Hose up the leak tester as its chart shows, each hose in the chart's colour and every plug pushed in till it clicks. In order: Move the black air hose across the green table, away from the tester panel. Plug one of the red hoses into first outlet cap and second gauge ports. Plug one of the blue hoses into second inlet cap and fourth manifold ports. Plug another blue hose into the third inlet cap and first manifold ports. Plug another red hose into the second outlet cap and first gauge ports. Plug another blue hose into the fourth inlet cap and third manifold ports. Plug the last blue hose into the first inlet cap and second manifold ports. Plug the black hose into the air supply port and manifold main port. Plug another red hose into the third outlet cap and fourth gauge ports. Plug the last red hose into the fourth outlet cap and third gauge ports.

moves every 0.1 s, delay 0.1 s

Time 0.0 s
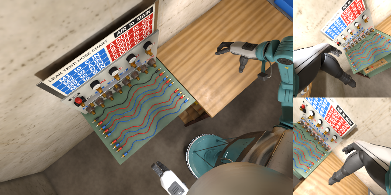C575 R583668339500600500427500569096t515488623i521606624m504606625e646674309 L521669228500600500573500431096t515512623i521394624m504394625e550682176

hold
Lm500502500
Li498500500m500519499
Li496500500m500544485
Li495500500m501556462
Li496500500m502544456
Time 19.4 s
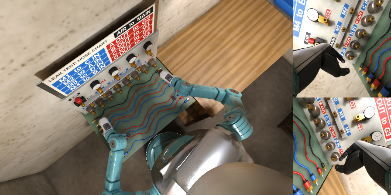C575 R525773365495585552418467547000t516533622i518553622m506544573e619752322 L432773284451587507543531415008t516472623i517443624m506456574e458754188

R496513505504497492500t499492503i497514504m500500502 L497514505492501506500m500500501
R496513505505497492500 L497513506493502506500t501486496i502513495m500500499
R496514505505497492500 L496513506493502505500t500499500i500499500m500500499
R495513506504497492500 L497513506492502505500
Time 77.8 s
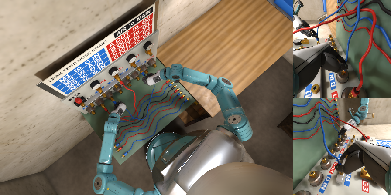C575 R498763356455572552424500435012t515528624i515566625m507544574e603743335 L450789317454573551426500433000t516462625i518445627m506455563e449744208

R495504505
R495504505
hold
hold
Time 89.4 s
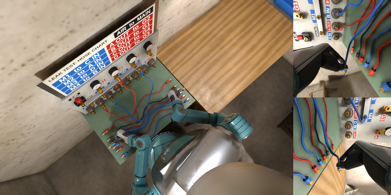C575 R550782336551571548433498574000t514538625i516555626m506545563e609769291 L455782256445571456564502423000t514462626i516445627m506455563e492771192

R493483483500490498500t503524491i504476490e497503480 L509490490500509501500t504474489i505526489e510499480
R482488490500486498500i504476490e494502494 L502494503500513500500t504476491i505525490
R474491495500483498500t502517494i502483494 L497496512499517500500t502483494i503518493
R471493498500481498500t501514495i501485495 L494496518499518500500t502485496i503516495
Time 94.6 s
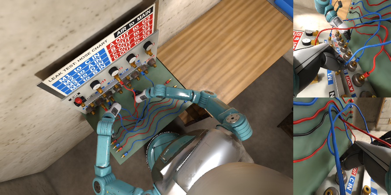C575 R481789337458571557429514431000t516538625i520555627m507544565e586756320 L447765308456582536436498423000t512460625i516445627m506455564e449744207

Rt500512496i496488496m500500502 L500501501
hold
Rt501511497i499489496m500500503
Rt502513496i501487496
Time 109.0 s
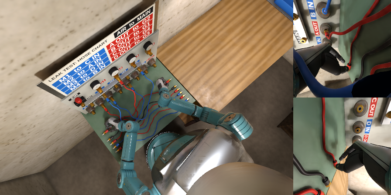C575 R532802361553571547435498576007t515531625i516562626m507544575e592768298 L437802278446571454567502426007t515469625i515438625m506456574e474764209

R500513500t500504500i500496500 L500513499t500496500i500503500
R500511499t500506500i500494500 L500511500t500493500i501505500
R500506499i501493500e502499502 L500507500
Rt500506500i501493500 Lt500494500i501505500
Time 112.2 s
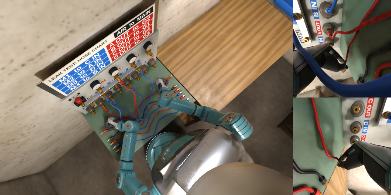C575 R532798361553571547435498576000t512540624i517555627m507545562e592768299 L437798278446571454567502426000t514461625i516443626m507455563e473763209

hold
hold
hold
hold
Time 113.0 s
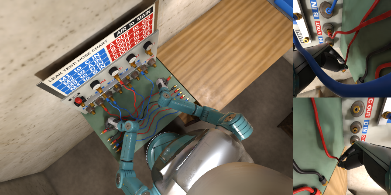C575 R532798361553571547435498576000t511540624i517555627m507545562e592768299 L437798278446571454567502426000t514461625i516443626m507455563e473763209

hold
hold
hold
hold
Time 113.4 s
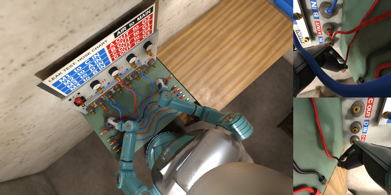C575 R532798361553571547435498576000t511540624i517555627m507545562e592768299 L437798278446571454567502426000t514461625i516443626m507455563e473763209

hold
hold
hold
hold
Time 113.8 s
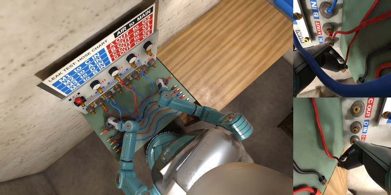C575 R532798361553571547435498576000t511540624i517555627m507545562e592768299 L437798278446571454567502426000t514461625i516443626m507455563e473763209

hold
hold
hold
hold
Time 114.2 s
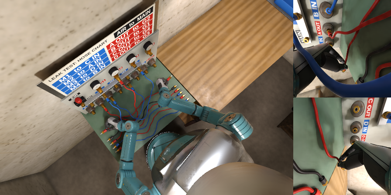C575 R532798361553571547435498576000t511540624i517555627m507545562e592768299 L437798278446571454567502426000t514461625i516443626m507455563e473763209

hold
hold
hold
hold
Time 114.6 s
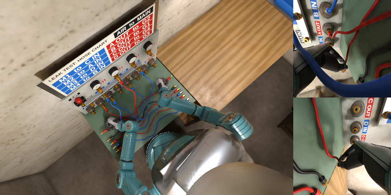C575 R532798361553571547435498576000t511540625i517555627m507545562e592768299 L437798278446571454567502426000t514461625i516443626m507455563e473763209

hold
hold
hold
hold
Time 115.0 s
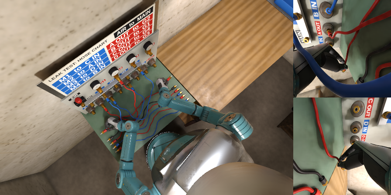C575 R532798361553571547435498576000t511540625i517555627m507545562e592768299 L437798278446571454567502426000t514461625i516443626m507455563e473763209

hold
hold
hold
hold
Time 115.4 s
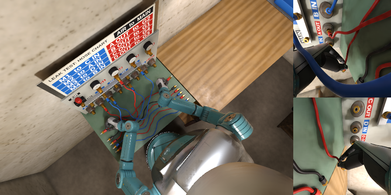C575 R532798361553571547435498576000t512540625i517555627m507545562e592768299 L437798278446571454567502426000t514461625i516443626m507455563e473763209

hold
hold
hold
hold
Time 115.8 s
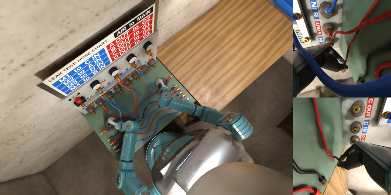C575 R532798361553571547435498576000t512540625i517555627m507545562e592768299 L437798278446571454567502426000t514461625i516443626m507455563e473763209

hold
hold
hold
hold
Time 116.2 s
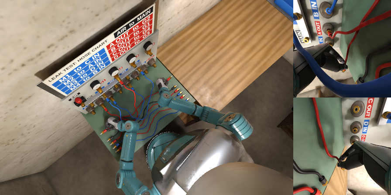C575 R532798361553571547435498576000t512540625i517555627m507545562e592768299 L437798278446571454567502426000t514461625i516443626m507455563e473763209

hold
hold
hold
hold
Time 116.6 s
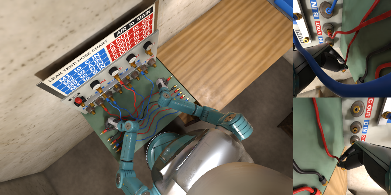C575 R532798361553571547435498576000t512540625i517555627m507545562e592768299 L437798278446571454567502426000t514461625i516443626m507455563e473763209

hold
hold
hold
hold
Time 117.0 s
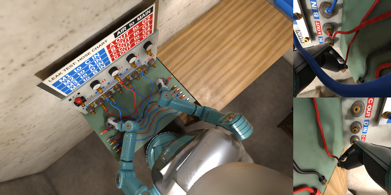C575 R532798361553571547435498576000t512540625i517555627m507545562e592768299 L437798278446571454567502426000t514461625i516443626m507455563e473763209

hold
hold
hold
hold
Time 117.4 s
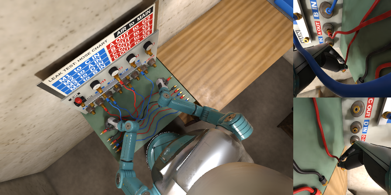C575 R532798361553571547435498576000t512540625i517555627m507545562e592768299 L437798278446571454567502426000t514461625i516443626m507455563e473763209

hold
hold
hold
hold
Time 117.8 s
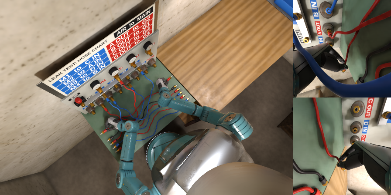C575 R532798361553571547435498576000t512540625i517555627m507545562e592768299 L437798278446571454567502426000t514461625i516443626m507455563e473763209

hold
hold
hold
hold
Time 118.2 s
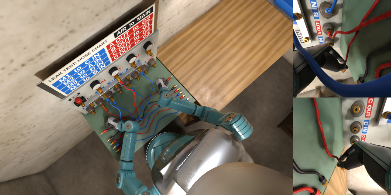C575 R532798361553571547435498576000t512540625i517555627m507545562e592768299 L437798278446571454567502426000t514461625i516443626m507455563e473763209

hold
hold
hold
hold
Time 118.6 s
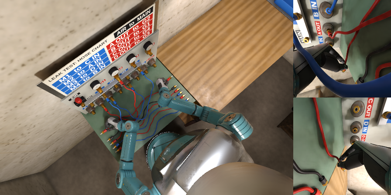C575 R532798361553571547435498576000t512540625i517555627m507545562e592768299 L437798278446571454567502426000t514461625i516443626m507455563e473763209

hold
hold
hold
hold
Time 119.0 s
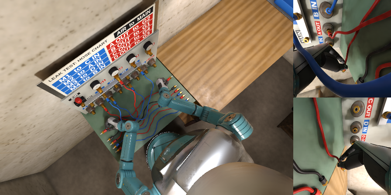C575 R532798361553571547435498576000t512540625i517555627m507545562e592768299 L437798278446571454567502426000t514461625i516443626m507455563e473763209

hold
hold
hold
hold
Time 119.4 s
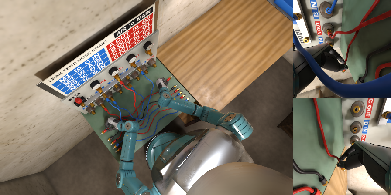C575 R532798361553571547435498576000t512540625i517555627m507545562e592768299 L437798278446571454567502426000t514461625i516443626m507455563e473763209

hold
hold
hold
hold
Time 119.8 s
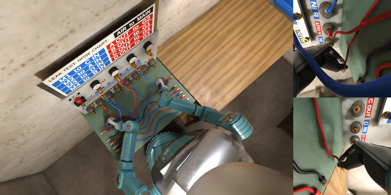C575 R532798361553571547435498576000t512540625i517555627m507545562e592768299 L437798278446571454567502426000t514461625i516443626m507455563e473763209

hold
hold
hold
hold
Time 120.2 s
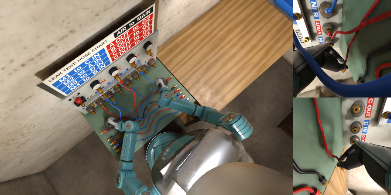C575 R532798361553571547435498576000t512539625i517555627m507545562e592768299 L437798278446571454567502426000t514461625i516443626m507455563e473763209

hold
hold
hold
hold
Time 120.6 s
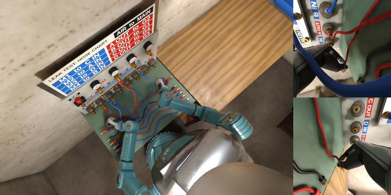C575 R532798361553571547435498576000t512539625i517555627m507545562e592768299 L437798278446571454567502426000t514461625i516443626m507455563e473763209

hold
hold
hold
hold
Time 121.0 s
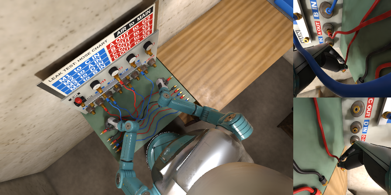C575 R532798361553571547435498576000t512539625i517555627m507545562e592768299 L437798278446571454567502426000t514461625i516443626m507455563e473763209

hold
hold
hold
hold
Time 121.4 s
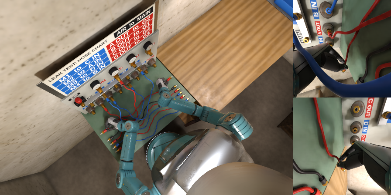C575 R532798361553571547435498576000t512539625i517555627m507545562e592768299 L437798278446571454567502426000t514461625i516443626m507455563e473763209

hold
hold
hold
hold
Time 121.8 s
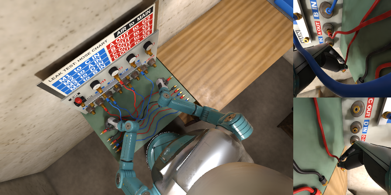C575 R532798361553571547435498576000t512539625i517555627m507545562e592768299 L437798278446571454567502426000t514461625i516443626m507455563e473763209

hold
hold
hold
hold
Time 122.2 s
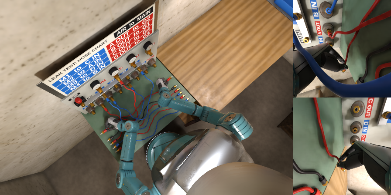C575 R532798361553571547435498576000t512539625i517555627m507545562e592768299 L437798278446571454567502426000t514461625i516443626m507455563e473763209

hold
hold
hold
hold
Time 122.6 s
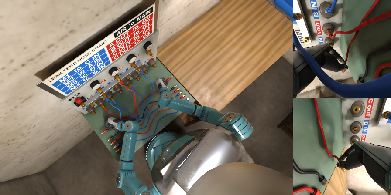C575 R532798361553571547435498576000t512539625i517555627m507545562e592768299 L437798278446571454567502426000t514461625i516443626m507455563e473763209

hold
hold
hold
hold
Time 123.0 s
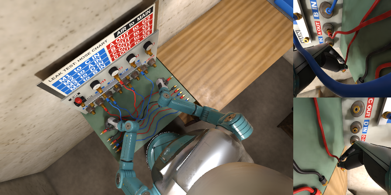C575 R532798361553571547435498576000t512539625i517555627m507545562e592768299 L437798278446571454567502426000t514461625i516443626m507455563e473763209

hold
hold
hold
hold
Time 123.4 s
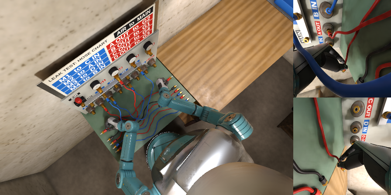C575 R532798361553571547435498576000t512539625i517555627m507545562e592768299 L437798278446571454567502426000t514461625i516443626m507455563e473763209

hold
hold
hold
hold
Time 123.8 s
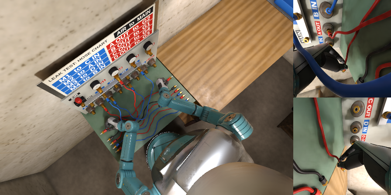C575 R532798361553571547435498576000t512539625i517555627m507545562e592768299 L437798278446571454567502426000t514461625i516443626m507455563e473763209

hold
hold
hold
hold
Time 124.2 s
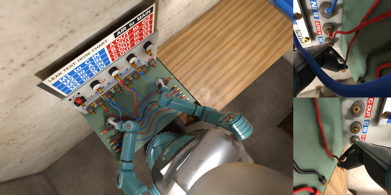C575 R532798361553571547435498576000t512539625i517555627m507545562e592768299 L437798278446571454567502426000t514461625i516443626m507455563e473763209

hold
hold
hold
hold
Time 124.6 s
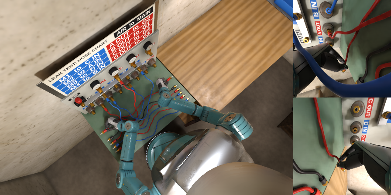C575 R532798361553571547435498576000t512539625i517555627m507545562e592768299 L437798278446571454567502426000t514461625i516443626m507455563e473763209

hold
hold
hold
hold
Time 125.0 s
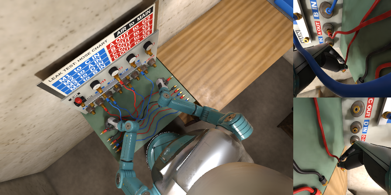C575 R532798361553571547435498576000t512539625i517555627m507545562e592768299 L437798278446571454567502426000t514461625i516443626m507455563e473763209

hold
hold
hold
hold
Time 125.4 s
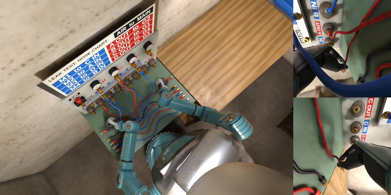C575 R532798361553571547435498576000t512539625i517555627m507545562e592768299 L437798278446571454567502426000t514461625i516443626m507455563e473763209

hold
hold
hold
hold
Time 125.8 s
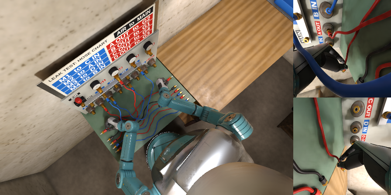C575 R532798361553571547435498576000t512539625i517555627m507545562e592768299 L437798278446571454567502426000t514461625i516443626m507455563e473763209

hold
hold
hold
hold
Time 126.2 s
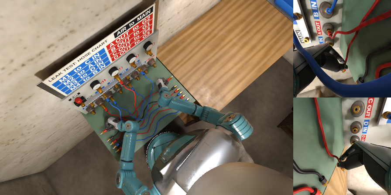C575 R532798361553571547435498576000t512539625i517555627m507545562e592768299 L437798278446571454567502426000t514461625i516443626m507455563e473763209

hold
hold
hold
R503497496 L503497495
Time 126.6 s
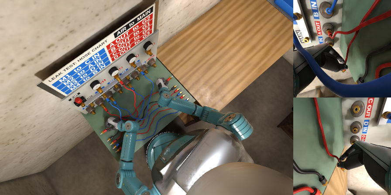C575 R532798361553571547435498576000t512539625i517555627m507545562e592768299 L437798278446571454567502426000t514461625i516443626m507455563e473763209

R508493491 L507494490500501500500
R514489483 L513490482500502500500
R519485477 L519486474500503500500
R524480471 L525482467500504500500t502485495i503515495
